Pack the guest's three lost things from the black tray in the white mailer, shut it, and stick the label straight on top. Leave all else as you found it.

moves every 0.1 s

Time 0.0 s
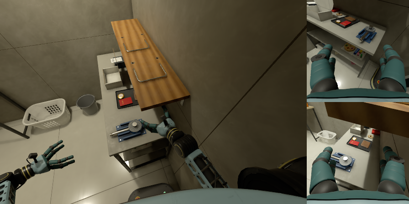C552 R499637332449536578580486559112t519434631i519566631m481566631r481434631e567615224 L380672299563536569576488437112t519566631i519434631m481434631r481566631e400608230 E489552

R501500499 L501499499
E510501
E535502
E566504
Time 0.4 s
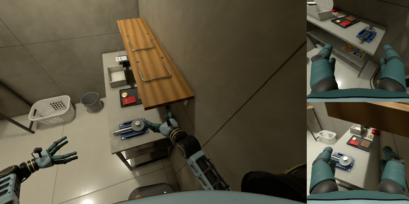C553 R506637332454536581584486553112t519434631i519566631m481566631r481434631e566615219 L385672307568536564572488431112t519566631i519434631m481434631r481566631e400608237 E493552

E590506
E594506
E575505
hold
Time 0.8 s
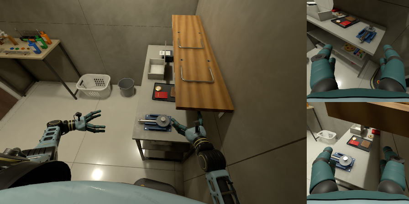C554 R540637322486536592597486520112t519434631i519566631m481566631r481434631e557614196 L419672342586536536543488410112t519566631i519434631m481434631r481566631e408608272 E513554

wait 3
L501499499
hold
hold
B500501499
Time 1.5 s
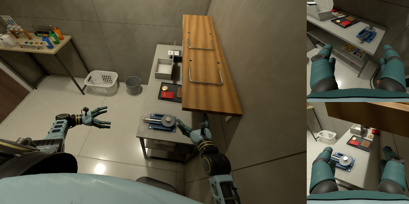C554 R544637321490536593598486516112t519434631i519566631m481566631r481434631e555614193 L424672345587536532539488409112t519566631i519434631m481434631r481566631e410608275 E516554

B499505495
B498512489
B498520482
B497526476
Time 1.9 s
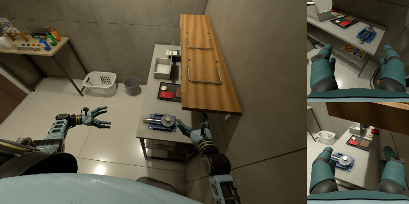C554 R544637321490536593598486516112t519434631i519566631m481566631r481434631e554614194 L423671346587537532539488409112t519566631i519434631m481434631r481566631e408608276 E516554

B496532471
B496538466
B496544460
R500499499 B495549455
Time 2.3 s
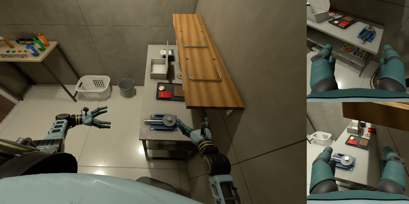C554 R544637321490536593598486516112t519434631i519566631m481566631r481434631e555614194 L423672346587536532539488409112t519566631i519434631m481434631r481566631e409608276 E516554

B495553452
B495557449
B495560446
B494562443
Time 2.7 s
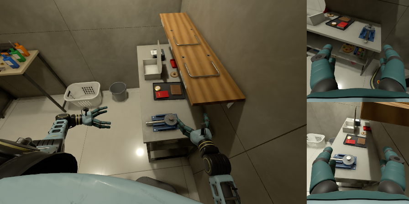C554 R544636321490536593598486516112t519434631i519566631m481566631r481434631e555614194 L424672346587536532539488409112t519566631i519434631m481434631r481566631e409608276 E516554

B495564442
B495565441
B495565441
B494564442
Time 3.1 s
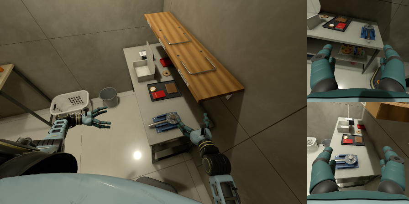C554 R544636321490536593598486516112t519434631i519566631m481566631r481434631e556614194 L424672346587536532539488409112t519566631i519434631m481434631r481566631e410608276 E516554

B494562443
B495560445
B495557448
B495554451
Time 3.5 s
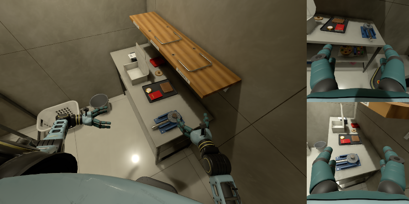C554 R545636321490536593598486516112t519434631i519566631m481566631r481434631e556614193 L424672346587536532539488409112t519566631i519434631m481434631r481566631e410608276 E516554

B495549455
B496545459
B496539465
B496533470
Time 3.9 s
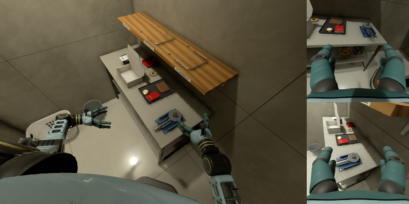C554 R545636320490536593598486516112t519434631i519566631m481566631r481434631e557614193 L424672346587536532539488409112t519566631i519434631m481434631r481566631e411608275 E516554

B497527475
B498521481
B498513488
B499506494
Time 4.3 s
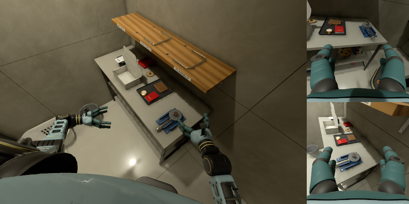C554 R545636320490536593598486516112t519434631i519566631m481566631r481434631e557614193 L424672345587536532539487409112t519566631i519434631m481434631r481566631e411608275 E516554

hold
hold
hold
hold
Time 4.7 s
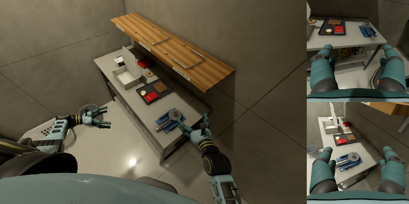C554 R544637321490536593598486516112t519434631i519566631m481566631r481434631e555614193 L424672345587537532539488409112t519566631i519434631m481434631r481566631e409608275 E516554

hold
hold
hold
hold
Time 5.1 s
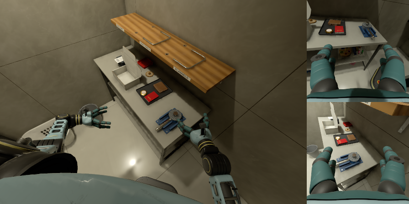C554 R544636321490536593598486516112t519434631i519566631m481566631r481434631e556614193 L424672345587536532539487409112t519566631i519434631m481434631r481566631e410608275 E516554

R507495499498501501500t500508500i500492500m500492500r500508500 L502492501500500501500
R512489501496503502500t500512500i500488500m500488500r500512500 L502483504500500502500
R520481503494505502500t500511500i500489500m500489500r500511500 L503467509501500504500
R526475504492507503500t500510499i500490499m500490499r500511499 L504452513501500506500
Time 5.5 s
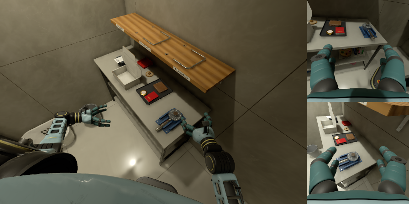C554 R548634321492540591598488514095t519445631i519556632m481556632r481444632e555615194 L424667347586538532539488409112t519566631i519434631m481434631r481566631e409609271 E516554

R531470505490509504500t500503501i500496501m500496501r500504501 L507439515501499507500
R535467505489510504500t500512501i500481501m500481501r500518501 L508433514501498507500
R537465505490511504500t500503500i500496500m500496500r500504500 L510430513501497506500
R537465504491511504500t500513500i500481500m500481500r500519500 L511429511500496506500
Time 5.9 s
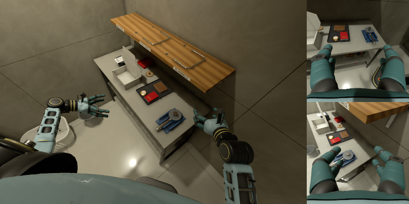C554 R559623323499550586600494505073t519455632i519543632m481543632r481456632e554617203 L426646353582546534542493409112t519566631i519434631m481434631r481566631e405609262 E516554

R536465504491511504500t500497499i500505499m500505499r500495499 L512429509500496505500
R536464504492511503500i500506499m500506499r500494499 L513429508500495505500
R536463503492511503500e511504547 L513428507501495505500
R536463503493511502500 L513429505500494504500
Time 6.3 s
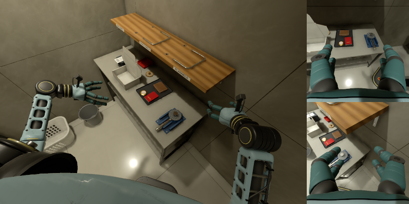C554 R571611325507559581600498492078t519453631i519546632m481546632r481454632e555620217 L430622356576552539547496412112t519566631i519434631m481434631r481566631e401606261 E516554

R536463502493511502500 L514429504500494504500
R535464502494511502500 L514429503500493504500
R532467502495510502500 L513430503501493503500
R529470501495509502500 L512434502501493503500
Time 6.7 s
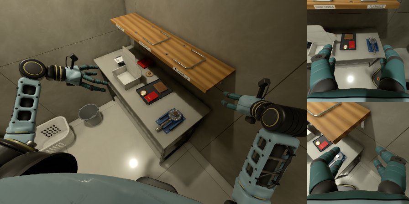C554 R583599326515565574598500480080t519452631i519548631m481548631r481452631e560618234 L434598358570556544555498416112t519566631i519434631m481434631r481566631e396601265 E516554

R523476500496507501500 L511446501501495502500
R517482500497505501500 L508459500501496502500
R510490499 L505476499
hold
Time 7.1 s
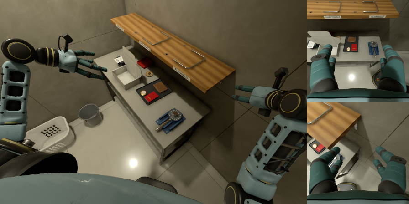C554 R590593326519568570596500473080t519452631i519548631m481548631r481452631e564615243 L437583359566558548559500419112t519566631i519434631m481434631r481566631e392595270 E516554

R501498498500501500500 L501496498
hold
hold
hold
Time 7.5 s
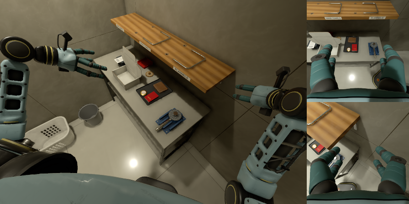C554 R590592326520568570596500473080t519452631i519548631m481548631r481452631e564615244 L437582359566557549559500419112t519566631i519434631m481434631r481566631e392595270 E516554

hold
R502500498 L502499498
L502499497
hold
hold
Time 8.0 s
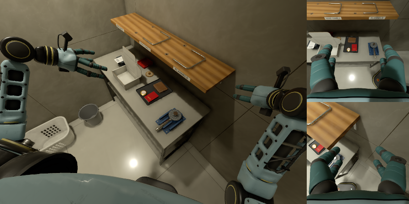C554 R590592326520568570596500473080t519452631i519548631m481548631r481452631e564615243 L437582358566557549559500419112t519566631i519434631m481434631r481566631e392595270 E516554

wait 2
R501502498 L501501499
R501505498e502506499 L501504498e498503501
R501510498e503511500 L501509498e498508501
R501515499e502516501 L501513498e498514501
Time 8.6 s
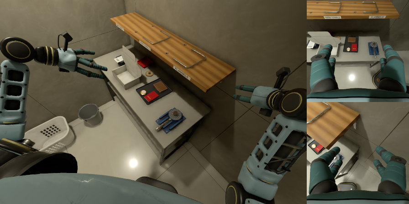C554 R590592326520568570596500473080t519452631i519548631m481548631r481452631e565615243 L437582358566557549559500419112t519566631i519434631m481434631r481566631e392594270 E516554

R501519499e501519501 L501518499e499519501
R501523499e500523500 L501522499e500523501
R501527499e499526498 L501527499e501526500
R501531498e498527496 L501530498e501528498
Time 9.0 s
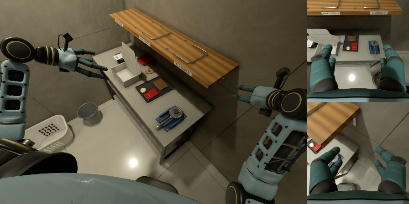C554 R590593326520568570596500473080t519452631i519548631m481548631r481452631e565614243 L437583359566557549559500419112t519566631i519434631m481434631r481566631e392594270 E516554

R500530498e498527496 L501530498e501528498
R500528498e499526498 L500527498e500526499
R500525499e500525500 L500525498e500525501
R501525499e500525500 L500524499e500525501
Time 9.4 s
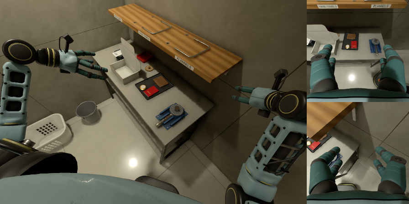C554 R590594326520568570596500473080t519452631i519548631m481548631r481452631e564615242 L437584358566557549559500419112t519566631i519434631m481434631r481566631e392595269 E516554

R501524499e501525501 L501523499e500524501
R501524498e500525501 L501524499e500524501
R501524498e501525501 L501523498e499524501
R501525498e500526500 L501525498e500525500
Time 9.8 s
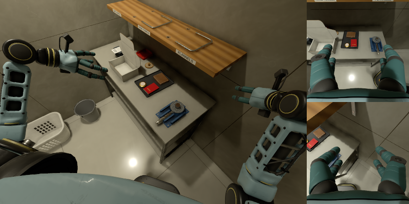C554 R590594326520568570596500473080t519452631i519548631m481548631r481452631e564615242 L437584358566557549559500419112t519566631i519434631m481434631r481566631e392595269 E516554

R501525499e500526500 L501524498e500525501
R501524499e500525501 L501524498e500525501
R501524499e500525501 L501524498e500525501
R500524499e500525501 L500524499e500525501
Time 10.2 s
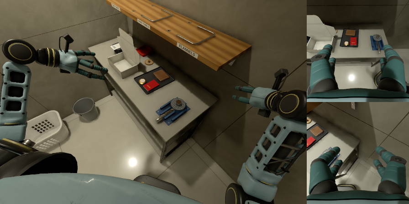C554 R590594326520568570596500473080t519452631i519548631m481548631r481452631e564615242 L437584358566557549559500419112t519566631i519434631m481434631r481566631e392595269 E516554

R500524498e500525501 L500524499e500524501
R500524498e500525501 L500523499e499524501
R501526498e500526500 L501525498e500525501
R501526499e501526500 L501525498e500526501
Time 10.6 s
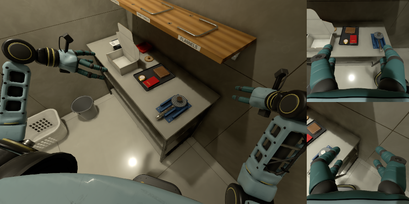C554 R590594326520568570596500473080t519452631i519548631m481548631r481452631e564615242 L437584358566557549559500419112t519566631i519434631m481434631r481566631e392594269 E516554

R501527499e500526499 L501526498e500526500
R501525499e500525500 L501525499e500525501
R501524499e500525500 L501524499e500524501
R501523499e500524501 L501523499e500524501
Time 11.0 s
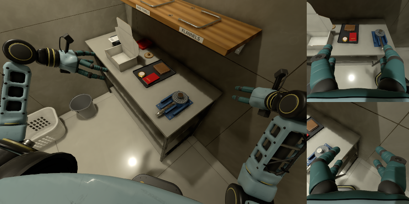C554 R590594326520568570596500473080t519452631i519548631m481548631r481452631e564615242 L437584359566557549559500419112t519566631i519434631m481434631r481566631e392595269 E516554

R500523499e501524501 L500522499e499523501
R500524498e500525501 L500523498e499524501
R500526498e500526500 L500525498e500526501
R501526499e500526500 L501526498e500526501
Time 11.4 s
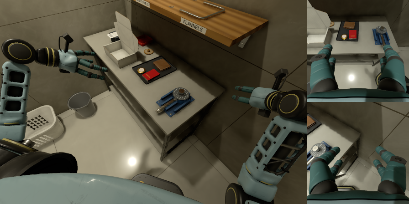C554 R590594326520568570596500473080t519452631i519548631m481548631r481452631e564615242 L437584358566557549559500419112t519566631i519434631m481434631r481566631e392594269 E516554

R501526499e500526500 L501526499e500526501
R501525499e500526500 L501525499e500525501
R501525499e500526501 L501524499e500525501
R501525499e500526500 L501524499e500525501
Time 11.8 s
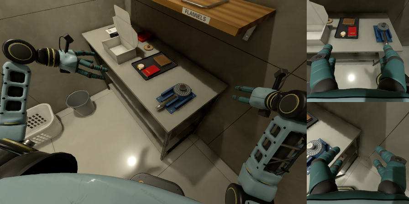C554 R590594326520568570596500473080t519452631i519548631m481548631r481452631e564615242 L437584359566557549559500419112t519566631i519434631m481434631r481566631e392595269 E516554

R500525499e500526500 L501524499e500525501
R500524499e500525501 L500524499e500525501
R500522498e501524503 L500521498e499524502
R501518498e502523505 L500518498e498522503
